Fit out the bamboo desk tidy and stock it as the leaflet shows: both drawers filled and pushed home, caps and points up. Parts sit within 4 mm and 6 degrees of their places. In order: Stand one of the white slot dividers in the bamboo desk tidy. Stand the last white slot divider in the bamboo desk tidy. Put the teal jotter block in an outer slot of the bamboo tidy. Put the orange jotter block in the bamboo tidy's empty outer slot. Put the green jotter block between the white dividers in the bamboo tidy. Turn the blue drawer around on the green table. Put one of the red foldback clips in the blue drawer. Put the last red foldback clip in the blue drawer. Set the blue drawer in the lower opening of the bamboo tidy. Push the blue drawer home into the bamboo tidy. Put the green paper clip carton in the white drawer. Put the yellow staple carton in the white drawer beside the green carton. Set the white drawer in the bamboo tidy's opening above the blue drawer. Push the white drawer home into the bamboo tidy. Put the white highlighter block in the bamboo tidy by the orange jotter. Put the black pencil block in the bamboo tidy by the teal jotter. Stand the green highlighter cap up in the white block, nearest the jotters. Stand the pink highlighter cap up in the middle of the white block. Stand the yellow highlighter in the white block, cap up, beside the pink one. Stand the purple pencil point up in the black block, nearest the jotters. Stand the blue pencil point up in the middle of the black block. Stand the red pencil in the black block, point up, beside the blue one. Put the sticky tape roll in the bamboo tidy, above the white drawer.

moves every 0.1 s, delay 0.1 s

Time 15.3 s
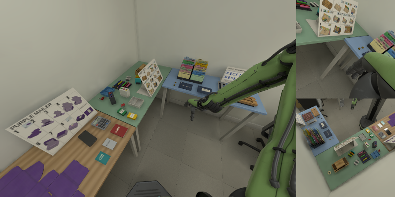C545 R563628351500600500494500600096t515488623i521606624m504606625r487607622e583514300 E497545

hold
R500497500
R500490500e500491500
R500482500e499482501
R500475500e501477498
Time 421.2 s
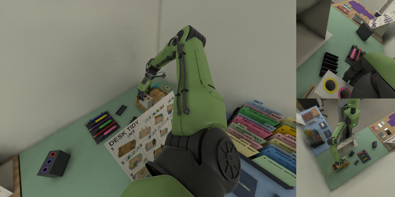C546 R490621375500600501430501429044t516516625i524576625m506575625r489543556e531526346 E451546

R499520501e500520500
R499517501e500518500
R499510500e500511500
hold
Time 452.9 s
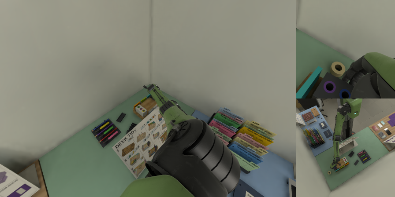C546 R514670422489599507568502574046t515515625i524576626m506576626r490543556e525604331 E451546

Rt500496500i500504500m500504500
Rt500492500i500508500m500507500r500499504
Ri500505500m500505500r500499505
Rr500499506
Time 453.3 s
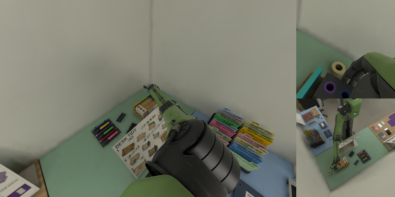C546 R514670422489599507568502573055t514511625i524582626m506581626r490543557e524603331 E451546

Rt501500500r500499505
Rt501503500r500499505
hold
hold
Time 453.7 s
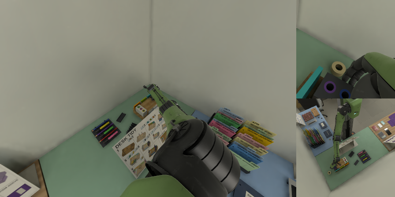C546 R514670422489599507568502573062t515507625i524584626m506584626r490541564e524603331 E451546

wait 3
R501500500t500501500
hold
Rt500502500
hold
hold
R500498500t499501500
R500492500t499501499e500492500
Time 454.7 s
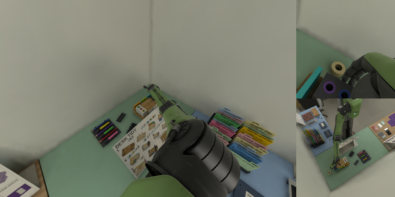C546 R514670422489599507568502573059t515510625i524584626m506584626r490541566e524603331 E451546

R501483500e500483500
R500478499t500499500e500478500
R500479499e500478500
R500484499e500483500
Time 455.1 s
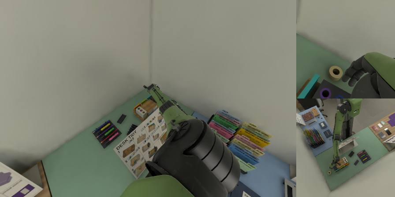C546 R514670422489599507568502573058t514511624i524584626m506584626r490541566e524603331 E451546

R500492500e500491500
R500498500
hold
hold
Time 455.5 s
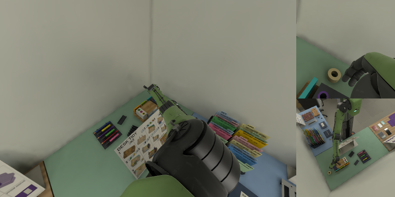C546 R514670422489599507568502573060t515510624i524584626m506584626r490541566e524603331 E451546

hold
Rm500499500
Rt500496501i498505501m499490496
Rt500489501i495513501m499476485
Rt500482499i494518499m499463463
Rt501483498i494515497m501471457
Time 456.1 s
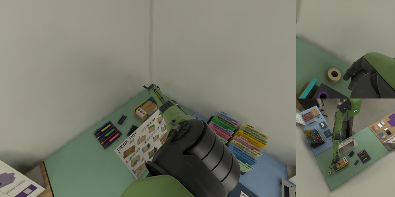C546 R514670422489599507568502573063t514502625i521594627m505566616r490541566e524603331 E451546

Rt501488498i496508497m501485469
Rm501496487
Rm500499494
Rm500500495
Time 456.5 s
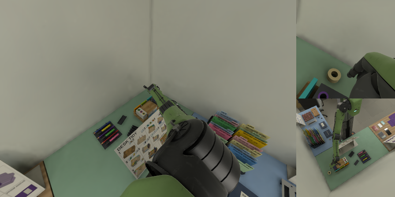C546 R514670422489599507568502573070t515488623i516602625m506544579r490541566e524603331 E451546

Rt499502501i499500500
R499498495498502499500t499514501i499492500m500500499
R498495488496505498500t500516501i500489500
R496490478493509497500t500512501i500489500
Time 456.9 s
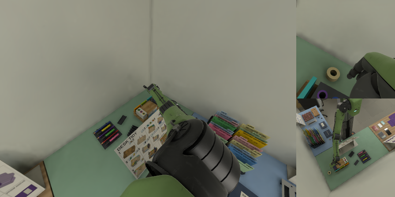C546 R514670421490599505570503572059t515495625i515596626m506544574r490541566e524604331 E451546

R496484468491512496500t500511500i500490500
R496480460489514494500t500512500i500488500
R497477456489515493500i500489500
R498480461490513494500t500510500i500489500
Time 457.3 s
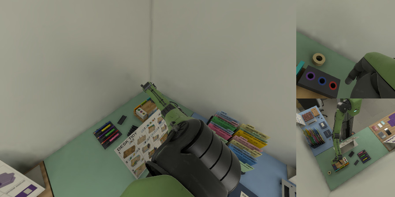C546 R513662406497600494582506557037t515511625i515582626m506544574r490541566e527607328 E451546

R499485471493509495500t500509500i500488500
R499491483496505497500t500509500i500489500
R499497494498502499500t500509500i500493500
Rt500503499i500494499
